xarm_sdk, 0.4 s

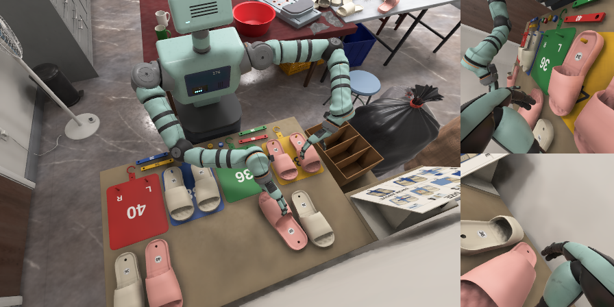R 612 105 900, 19 4 -98, 94 27 19, 81, tips 12 -21 97, 18 99 98, 4 100 99. L 479 345 925, 42 -1 -91, -1 100 -1, 81, tips 13 15 101, 18 -93 102, 4 -94 103. Base. Camera 804 -139 1715, -48 16 -86, 32 95 0
right.set_servo_cartesian([612.1, 104.9, 900.5, 168.8, 1.0, 105.7])
right.set_gripper_position(850)
right.move_thumb(12.4, -20.8, 97.5)
right.move_index(17.7, 99.5, 97.9)
right.move_middle(3.6, 100.4, 99.3)
left.set_servo_cartesian([478.5, 345.1, 925.4, -179.2, 24.6, -178.9])
left.set_gripper_position(850)
left.move_thumb(12.9, 14.6, 100.9)
left.move_index(18.0, -93.2, 101.7)
left.move_middle(3.9, -94.1, 102.7)
base.move(0.0, 0.0, 0.0)

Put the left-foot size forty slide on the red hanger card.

right.set_servo_cartesian([623.1, 123.6, 895.0, 168.1, 0.3, 102.2])
right.move_thumb(11.9, -20.9, 97.9)
right.move_index(17.7, 99.9, 97.7)
right.move_middle(3.9, 100.5, 99.1)
left.set_servo_cartesian([478.5, 344.6, 925.7, -179.2, 24.6, -178.9])
left.move_thumb(13.1, 14.7, 100.9)
left.move_index(18.0, -93.8, 102.1)
left.move_middle(3.9, -94.9, 102.2)
base.move(0.0, -0.2, 0.0)
